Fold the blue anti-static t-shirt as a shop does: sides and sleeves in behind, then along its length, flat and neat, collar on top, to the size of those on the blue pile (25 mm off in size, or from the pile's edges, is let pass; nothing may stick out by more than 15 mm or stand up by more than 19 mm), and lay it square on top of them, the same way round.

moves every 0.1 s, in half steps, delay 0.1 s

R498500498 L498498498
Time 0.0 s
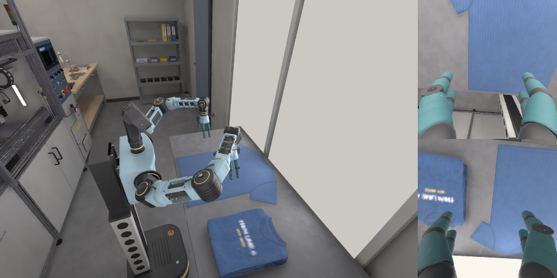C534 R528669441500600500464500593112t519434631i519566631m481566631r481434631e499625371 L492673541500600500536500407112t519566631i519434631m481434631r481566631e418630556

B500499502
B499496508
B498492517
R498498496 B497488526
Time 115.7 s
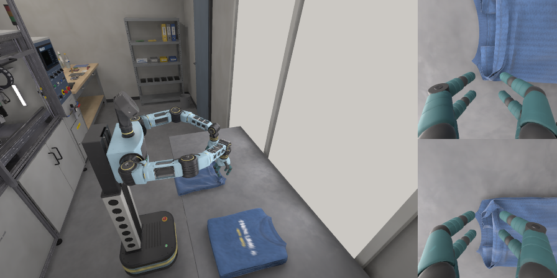C534 R524717483500600500404500472040t519472631i519528631m481528631r481472631e476650424 L510717532500600500404500472040t519528631i519472631m481472631r481528631e441650562

hold
L498500500
R494500500502500498500 L494500496502500498500
R486500501502500496500 L490500491502500494500
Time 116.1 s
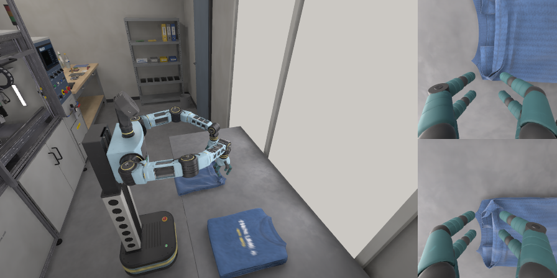C534 R524716483500600500404500472040t519472631i519528631m481528631r481472631e476650424 L510716532500600500404500472040t519528631i519472631m481472631r481528631e441650563

R478502501502500492500 L483500485504500492500
R472504501503500488500 L479504479503500488500
R468508504503500486500 L475508477503500486500
R468512504505500486500 L475512477503500486500
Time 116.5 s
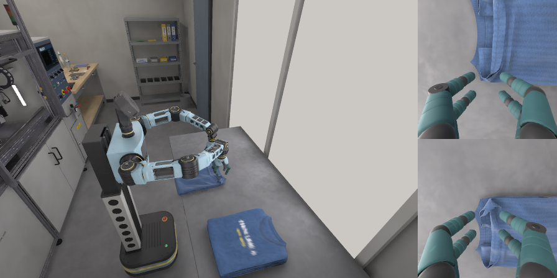C534 R522717484504600501404505472040t519472631i519528631m481528631r481472631e476649421 L508717529504600501404505472040t519528631i519472631m481472631r481528631e439649565

R470516501505500486500 L477516479505500486500
R472520501505500484500 L479522481505500484500
R478524499505500484500e499494484 L483524485505500484500
R484528499505500486500 L488528491503500486500
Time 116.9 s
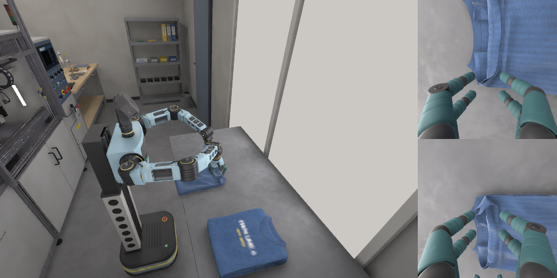C534 R517720484514599504405515473040t519472631i519528631m481528631r481472631e476648415 L505720526514599505405515472040t519528631i519472631m481472631r481528631e437648568

R488530499503500488500 L490530494501500488500
R492536500504500492500 L492536496502500490500
R494538500502498494500 L494538498502500492500
R496538498502498494500 L496538498502500494500e504512496
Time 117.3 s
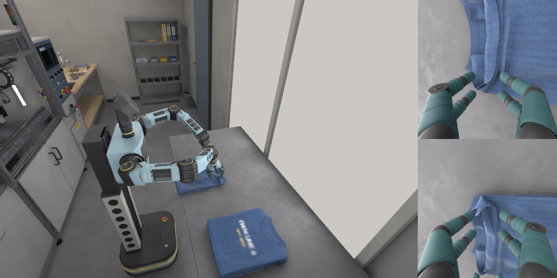C534 R515725484522597506406523473040t519472631i519528631m481528631r481472631e476648413 L503725525522597506407523473040t519528631i519472631m481472631r481528631e436649570

R500530498 L500530500e504506494
R506516500 L506516502e506504492
R512506503 L512504505500500498500
R518500505 L516500507
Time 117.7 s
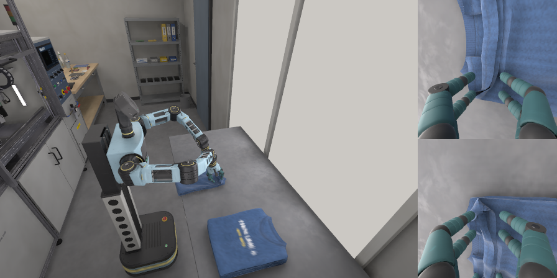C534 R515731484524597507407525473040t519472631i519528631m481528631r481472631e476650414 L504731525524597507407525473040t519528631i519472631m481472631r481528631e437651569

R522500505 L520500509
R524498505 L522500509
R526500505 L526500509
R526500507 L526500509
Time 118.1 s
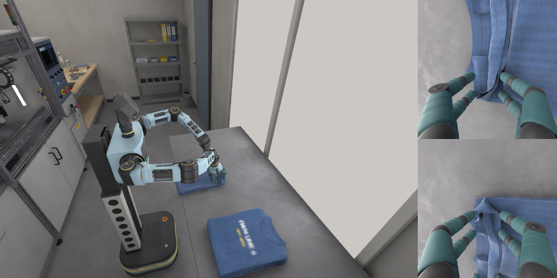C534 R519731485524597507407525473040t519472631i519528631m481528631r481472631e476652416 L507731526525597507407526473040t519528631i519472631m481472631r481528631e438652568

R528500507 L528500509
R528498507 L529498511
R526500509 L528500509
R526500509 L526500509
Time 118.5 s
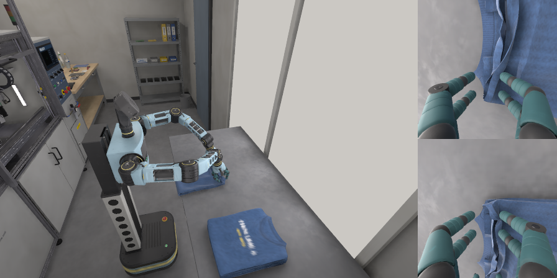C534 R525731487524597507407525473040t519472631i519528631m481528631r481472631e476653419 L513731528524597507407525473040t519528631i519472631m481472631r481528631e439653565

R526500507 L524500509
R524500507 L522500507
R520500505 L520500505
R518500505 L518500505
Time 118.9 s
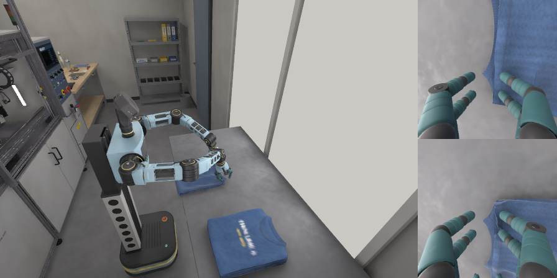C534 R530732488524597507407525472040t519472631i519528631m481528631r481472631e476656423 L518732529524597507407525473040t519528631i519472631m481472631r481528631e441655562

R512500503 L514500503
R506500502
hold
hold
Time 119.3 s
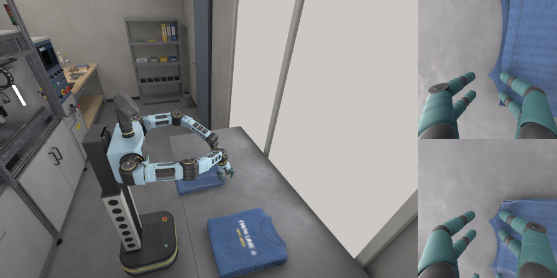C534 R532732489524597507407525473040t519472631i519528631m481528631r481472631e476657425 L521732530525597507407525473040t519528631i519472631m481472631r481528631e442656560

hold
R500478496500506504500t500489500i500511500m500511500r500489500 L498484502500498502500t500511500i500489500m500489500r500511500
R502460494500512508500 L498470504498496506500
R504450492502518508500e498478508 L498458506496494508500e506494494
R502454492502520508500 L498458506496492508500e504490492
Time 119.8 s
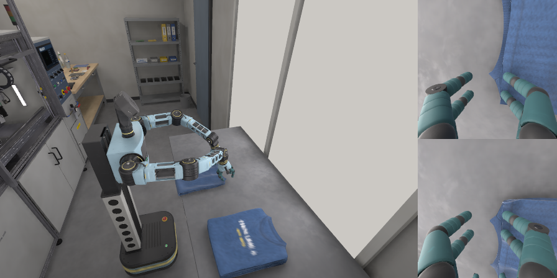C534 R533729489523597506406524475055t519464631i519535631m481535631r481465631e476656425 L521730530523597507407524472055t519536631i519465631m481465631r481535631e442655560

R500458490500524508500 L494460506496488506500e504486494
R499462488500528508500 L492462506496484506500
R497464484502530506500 L488464505496480504500
R495462484502532506500 L486464503496478504500
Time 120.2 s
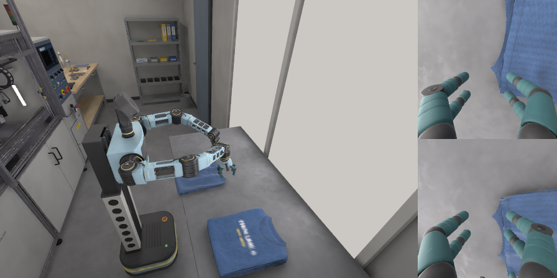C534 R533722487519598504402519489061t519461631i519539631m481538631r481461631e476652426 L520723532519598506408520465061t519539631i519461631m481461631r481539631e442652560

R491462482502534506500 L480464503496476506500
R487464481500536508500 L474464501496476506500
R485464479502538508500 L470464499496476506500
R483468477502538508500 L466464498496476506500
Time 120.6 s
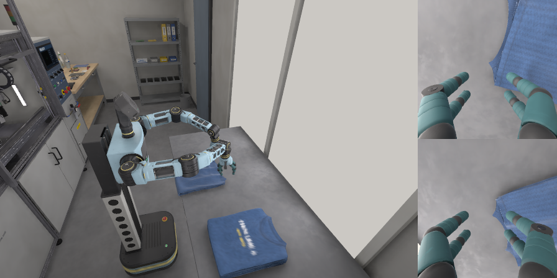C534 R533715484516599502402516510061t519461631i519539631m481538631r481461631e476649424 L517717532515599506414516452062t519539631i519461631m481461631r481539631e441649562

R481468475502538506500 L460466496494474506500
R477470475500538508500 L454468494494474506500
R473474473500538508500 L450470492496474506500
R469476474502538508500e499478476 L445472491496474506500
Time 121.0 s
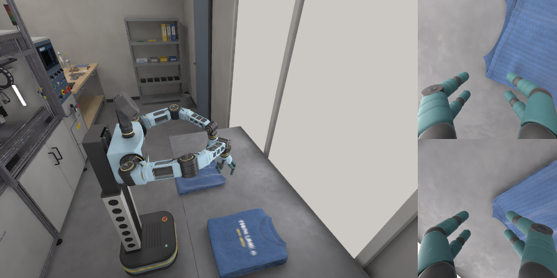C534 R530710480512599500406511532061t519461631i519539631m481538631r481461631e476646420 L511711532511599505422512439062t519539631i519461631m481461631r481539631e438645566

R467478472502536508500 L441476489496476508500
R464482470502536508500 L437480487494476508500
R462484470500536508500 L433484485494476508500
R463488472500534508500 L433486485496476506500
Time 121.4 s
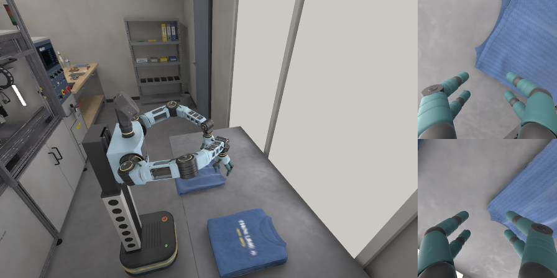C534 R524706475508600500415507553061t519461631i519539631m481538631r481461631e475642414 L501707530507600504431507428062t519539631i519461631m481461631r481539631e434642571

R461490472500532506500 L433488485496478506500
R461492472502530506500 L433490483496480506500
R461494474502528506500 L435492483496482506500
R463494476502526506500 L439494483496482506500
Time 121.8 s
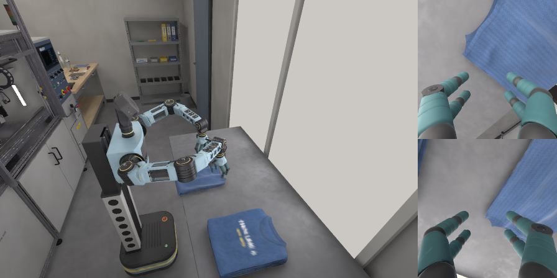C534 R518705471504600499428504569061t519461631i519539631m481538631r481461631e474640407 L490705527503600502442504419062t519539631i519461631m481461631r481539631e430640576

R467496478500524506500 L443496485496484504500
R471498479500520506500 L449498486496486504500
R479498487500512504500 L466498492
R488498495500506502500
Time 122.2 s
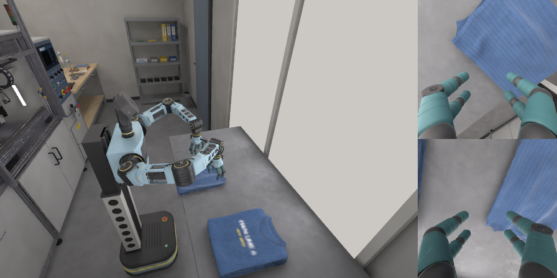C534 R512704467501600500439501579061t519461631i519539631m481538631r481461631e473640401 L480704525501600500450501413062t519539631i519461631m481461631r481539631e426639579

L494500498
hold
R498500498
hold
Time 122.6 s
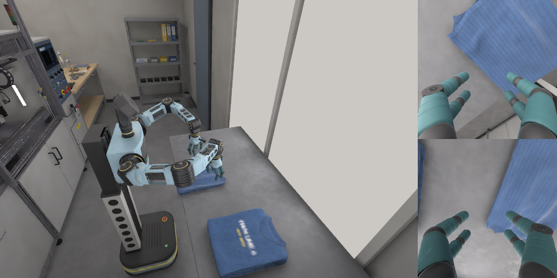C534 R511704466500600500441500581061t519461631i519539631m481538631r481461631e473639400 L478704524500600500452500412062t519539631i519461631m481461631r481539631e426639580

B499499503
B497496509
B494492517
B492489524
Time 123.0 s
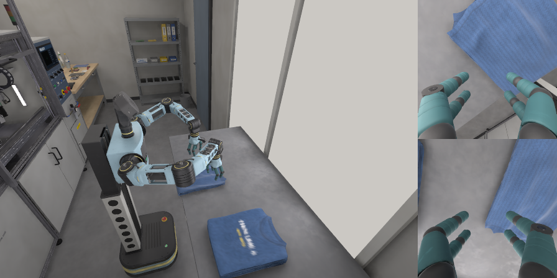C534 R510704467500600500439500580061t519461631i519539631m481538631r481461631e473640400 L477704525500600500453500412062t519539631i519461631m481461631r481539631e424639579

B490487530
B488484536
B486481542
B484478548
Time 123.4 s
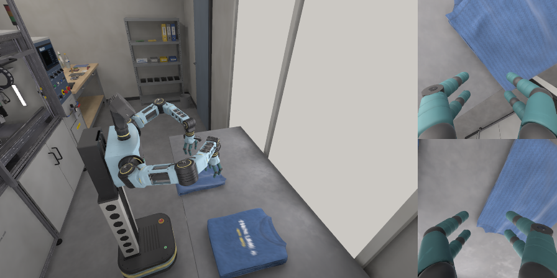C534 R507704473500600500432500573061t519461631i519539631m481538631r481461631e476639402 L468704527500600500462500407062t519539631i519461631m481461631r481539631e411639577

B483476553
B482474558
B480471563
B478469568
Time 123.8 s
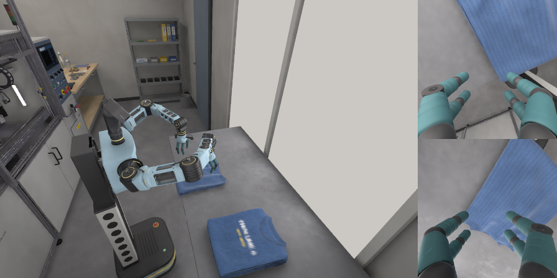C534 R500704482500600500421500561061t519461631i519539631m481538631r481461631e481639407 L452704529500600500478500402062t519539631i519461631m481461631r481539631e390639569

B477467572
B477466575
B476464578
B475463580
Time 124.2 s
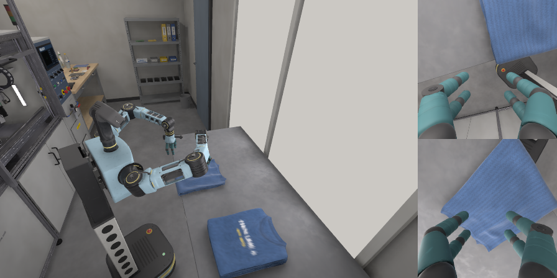C534 R488704492500600500409500542061t519461631i519539631m481538631r481461631e487640415 L432704527500600500500500400062t519539631i519461631m481461631r481539631e363640553

B474462582
B474462583
B474462584
B474461584
